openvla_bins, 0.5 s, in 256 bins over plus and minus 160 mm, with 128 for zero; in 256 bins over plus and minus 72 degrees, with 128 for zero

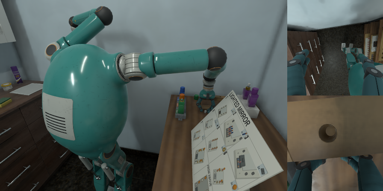R 400 94 998, 6 90 43, 96 7 -28, 25, tips 0 -21 146, 12 20 147, -12 21 147. L -444 -272 1111, 3 89 45, 90 17 -40, 126, tips 0 75 145, 12 -74 147, -12 -74 147. Base. Camera 559, -3 -90 -45

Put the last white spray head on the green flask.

128 129 129 128 128 128 51 128 127 128 128 128 128 128 128 128 128 128 128 128 128 128 255 128 128 128 128 128 128 128 128 128 128 128 128
